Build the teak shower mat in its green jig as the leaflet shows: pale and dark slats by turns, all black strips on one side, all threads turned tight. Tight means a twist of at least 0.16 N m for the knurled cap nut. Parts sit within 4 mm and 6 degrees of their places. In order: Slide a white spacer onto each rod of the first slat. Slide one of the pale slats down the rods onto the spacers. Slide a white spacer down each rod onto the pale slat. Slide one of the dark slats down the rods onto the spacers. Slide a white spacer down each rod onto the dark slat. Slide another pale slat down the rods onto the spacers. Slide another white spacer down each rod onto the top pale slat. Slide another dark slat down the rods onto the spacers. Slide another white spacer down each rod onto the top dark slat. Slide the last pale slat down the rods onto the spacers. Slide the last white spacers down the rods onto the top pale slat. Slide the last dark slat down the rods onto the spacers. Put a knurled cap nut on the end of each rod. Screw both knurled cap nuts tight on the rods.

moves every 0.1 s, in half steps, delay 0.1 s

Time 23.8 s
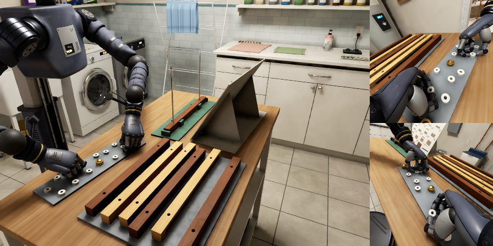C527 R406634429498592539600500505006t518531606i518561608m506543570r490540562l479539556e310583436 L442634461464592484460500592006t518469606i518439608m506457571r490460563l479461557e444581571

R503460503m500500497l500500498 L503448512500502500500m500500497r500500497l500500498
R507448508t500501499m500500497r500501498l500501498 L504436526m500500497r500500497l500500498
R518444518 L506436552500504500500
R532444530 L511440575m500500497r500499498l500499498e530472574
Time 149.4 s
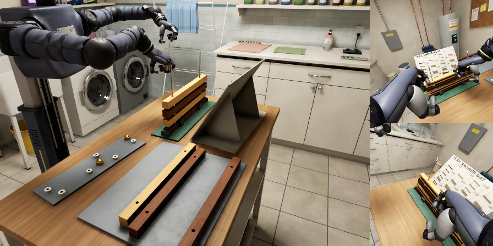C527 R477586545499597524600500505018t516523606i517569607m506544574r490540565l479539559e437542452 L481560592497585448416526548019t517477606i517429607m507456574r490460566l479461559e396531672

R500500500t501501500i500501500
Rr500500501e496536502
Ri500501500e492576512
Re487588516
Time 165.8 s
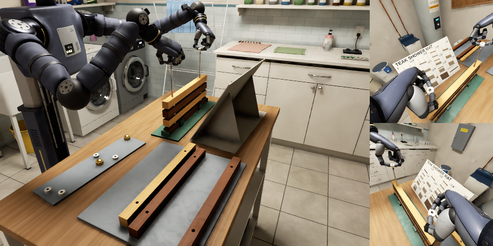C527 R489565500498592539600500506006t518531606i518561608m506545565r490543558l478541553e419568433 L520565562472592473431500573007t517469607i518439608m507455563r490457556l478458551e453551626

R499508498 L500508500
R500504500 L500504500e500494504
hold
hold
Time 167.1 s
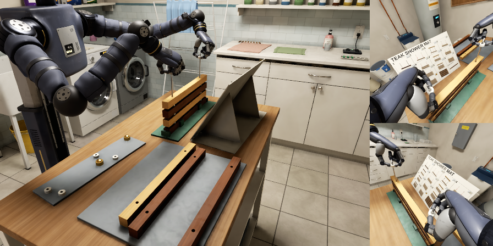C527 R489578500498592539600500506006t518531606i518561608m506545565r490543558l478541553e414575433 L520578562472592473432500573007t517469607i518439608m507455563r490457556l478458551e451556628

R500580500 L500582500
R500578500 L500576500
R500564500 L500562500
R499542498 L500542500
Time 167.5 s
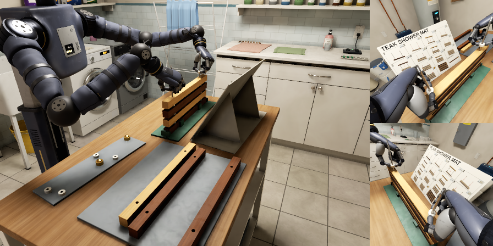C527 R489595500498592539600500506006t518531606i518561608m506545565r490543558l478541553e408582433 L520595562472592473432500573006t517469606i518439608m507455563r490457556l478458551e448563627

R499520498 L500522500
R498506501
hold
hold
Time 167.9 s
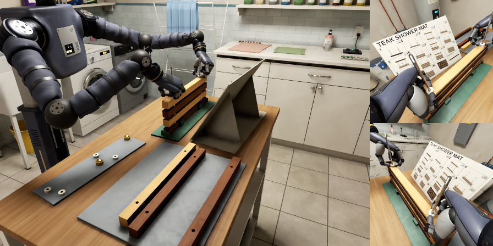C527 R489597500498592539600500506006t518531606i518561608m506545565r490543558l478541553e407583433 L520597562472592473432500573006t517468606i518439608m507455563r490457556l478458551e448565627

hold
R500500500t499501500i500497499 Lt500497498i500505498
Rt499500500i500499500 Lt500500499i500501500
Rt500498500i500502500 Lt500502500i500499500
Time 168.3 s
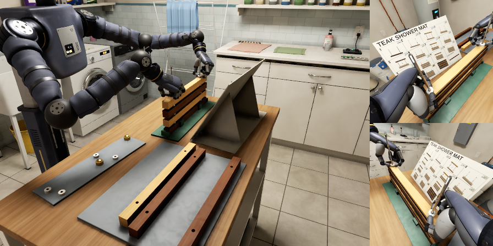C527 R489597500498592539600500506007t518531607i518561609m506545565r490543558l478541553e407583433 L520597562472592473432500573006t518468606i518439609m507455563r490457556l478458551e448565627

Rt500497500i500503500 Lt499503500i500497499
Rt500495501i500504499 Lt500504501i500496500
Rt499493500i499508500m500499502r500500502l500500502 Lt499508500i499491499m500501503r500501502l500501501
Rt499495500i499506500m500499505r500500503 Lt499509501i499493500m500500506r500503503l500500503
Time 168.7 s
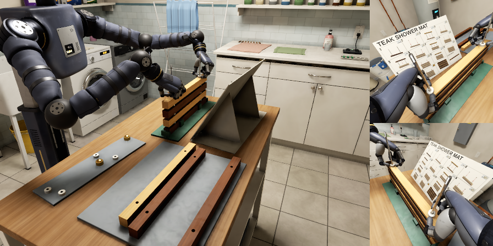C527 R489597500498592539600500506015t518526607i518567608m506544565r490542558l478541553e407583433 L520597562472592473432500573014t517474607i518434608m507456564r490457556l478458551e448565627

Rt499497499m500499507r500498506l501498503 Lt499508501m500500506r500502506l500501503
Rm500500506l501498503 Lt500501500m500500506r500501504l501502506
Rm500500504l500499504 Lt500497499m500501505
R501496497i500500499r500500502l500500503 L501496502m500501504r500500502l500500503
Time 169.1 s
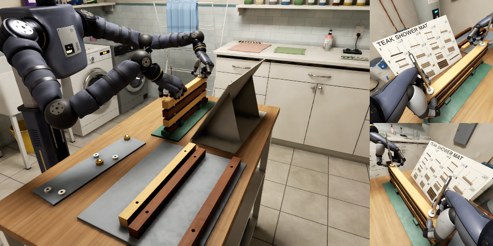C527 R489597500498592539600500506019t517523606i517570608m506543573r490541564l479539557e407583433 L520597562472592473432500573021t517479607i517429608m507456572r490460562l479460557e448565627

R501488491m500500501r500500502 L507488506r500500502l500500502
R501478480m500500501 L514478514r500500502
R500466470 L521466519r500500502
R503460464 L524460522r500500502
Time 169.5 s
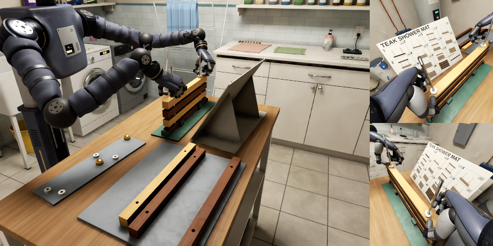C527 R489593496498592539600500506019t517523606i517570607m506543574r490541566l479539559e407581431 L523593565472592473431500573018t517477606i517429608m507457574r490460564l478460559e449562626

R502460467 L524460522r500500502
R502468473 L518468518
R501480482 L512480513
R501490491 L507490508
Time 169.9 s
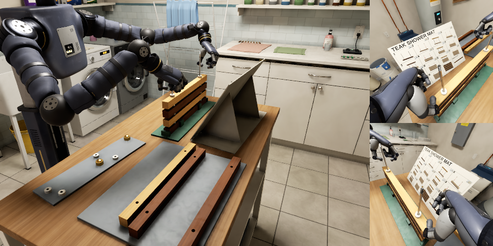C527 R490586490498592539600500506019t517523606i517570607m506543574r490541566l479539559e407577428 L527586569472592473432500573018t516477606i517429608m507457574r490460566l479460559e452557624

hold
hold
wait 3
Rt501498504i500504506m500500504
Rt501490513i500515515m499505522
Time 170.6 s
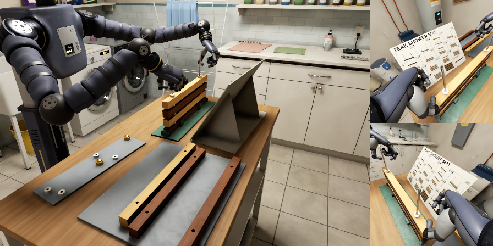C527 R490585490498592539600500506019t517523606i517570608m506543574r490541566l479539559e407577427 L528585569472592473432500573018t516477606i517429608m507457574r490460566l479460559e452557623

Rt500477517i503527516m499527543
Rt499470512i505527509m500552544
Rt498476504i506518502m501555526
Rm501533506
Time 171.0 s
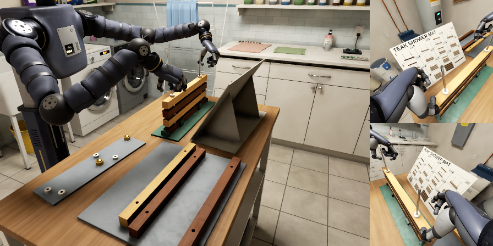C527 R490585490498592539600500506080t517495624i520601625m505580624r490541566l479539559e407577427 L528585569472592473432500573018t516477606i517429608m507457574r490460566l479460559e452557623

Rt499496499i502503500m501516500
hold
R497500497t499503501i501496501m500494500
R489496489497504497500t500511501i501489501m500489500 L497496503
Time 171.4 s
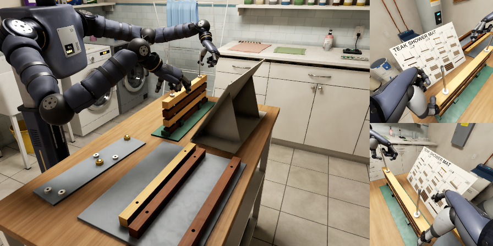C527 R490585490498592539600500506096t515488623i523604625m506605626r490541566l479539559e407577427 L528585569472592473432500573018t516477606i517429608m507457574r490460566l479460559e452557623

R478494479493508494500t500511501i500489500m500489500 L495492509
R464492454487516490500t500512500m500488500 L489486520497498499500
R459490432484522487500t500511500i500492499m500488500 L483480527495496498500e479500539
R478496416482522488500t500512500i500489500m500488500 L475474534494494496500e471500551
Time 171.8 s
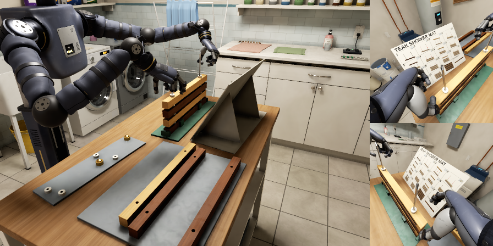C527 R485584482507594532600494497073t515502624i523591625m506589625r490541566l479539559e399576420 L526584572473592472431502572018t516477606i517429608m507457574r490460566l479460559e450557629

R508506408485522489500t500512500i500488500m500488500 L470470538492492497500
R536516409488518492500t500511500i500488500m500488500 L464470539492490497500
R556522416491516495500t500510500i500490500m500495500 L458472535492490497500
R562522420492514497500t500507500i500495500m500496500 L453472528493490499500
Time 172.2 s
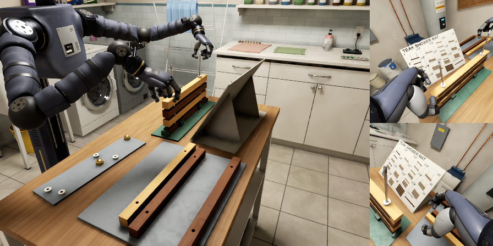C527 R488586462518596521597486483044t515516625i524576625m506574626r490541566l479539559e393574416 L519577580478591465426508567018t516477606i517429608m507457574r490460566l479460559e441558642

R563522422492514497500t500503500i500497500 L448472521495490498500
R562524420492514497500t500499500e519494505 L443476515495488498500
R562524420494514496500t500506499i500495499m500496499r500500499e522492506 L441478509495488498500
R560526419493514494500t500501500i500499500m500499500r500499500 L440478505495488498500
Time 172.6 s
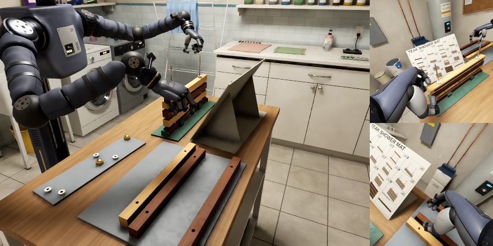C527 R502591444521597513595483473036t515520625i523572625m506571625r490541566l479539559e397573417 L507571584483590460421512560018t516477606i517429608m507457574r490460566l479460559e429557654

R557528418491514495500t500501500m500501500 L439480504497488497500e442474548
R550532417490514496500m500502500 L439480504497488499500e441464546
R545534415490512496500 L441480505496490500500
R538538413489512494500r500501500 L444480510495492498500
